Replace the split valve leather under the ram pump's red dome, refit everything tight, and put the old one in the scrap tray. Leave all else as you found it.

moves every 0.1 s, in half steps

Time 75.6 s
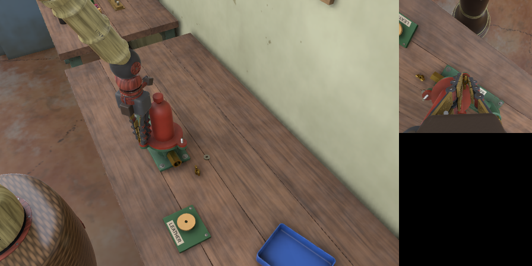C546 R445695437499600500410500543014e412537391

hold
R501496496500456498500
R501496496500414498500
R501496496500390500500
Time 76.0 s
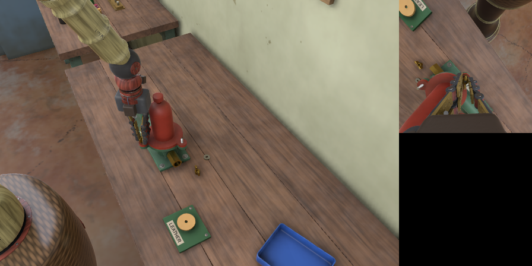C546 R445695437500600500400500506014e412537390

R501496496500390500500
R500496498500390500500
R500496498500390500500
R500496498500388500500
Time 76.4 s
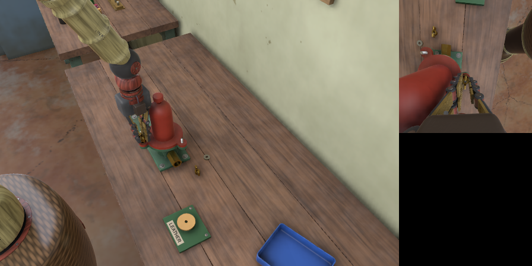C546 R445695437500600500424499435014e412537391

R500496498500388500500
R500494498500390500500
R500494498500390500500
R500494498500388500500
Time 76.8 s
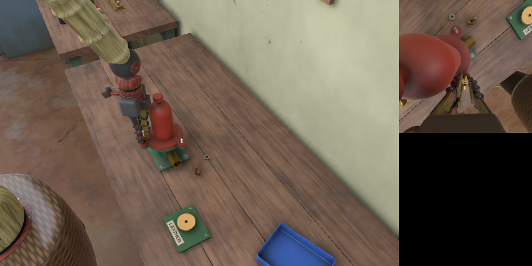C546 R445694437500600499492499400014e412537390

R500496498502396500500
R500492498502432500500
R498488498
hold
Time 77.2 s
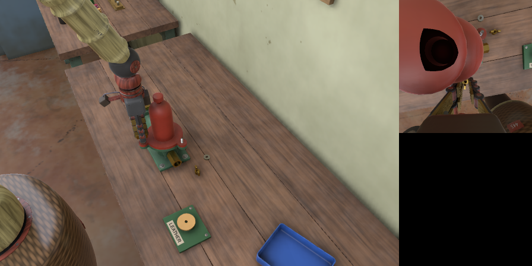C546 R445693437500600500531500405014e412536390

R498494498500500500500
hold
hold
R498484498
R499472496
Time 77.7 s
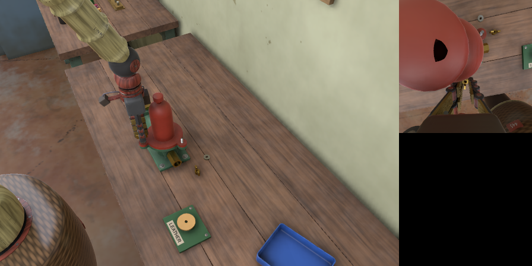C546 R445693437500600500531500405014e411535389

R491464495500498500500
R479466489500496500500
R458474484500488500500
R439488477500478500500
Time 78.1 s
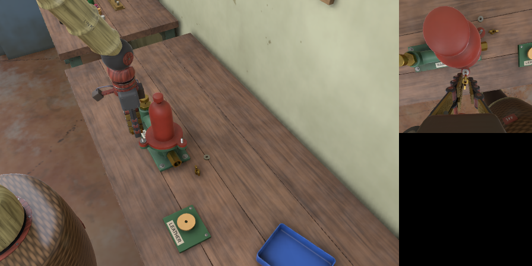C546 R441687436501600500535500406014e407531385

R435526476500468502500
R448560480500464502500
R467592487500462502500
R485600494500464500500
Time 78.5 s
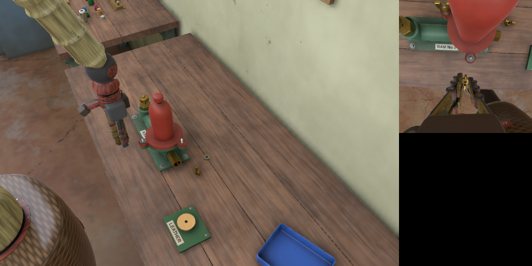C546 R430697432500600499556499417014e405535390

R493596493502474500500
R495580493502486500500
R497556495502494498500
R497536495
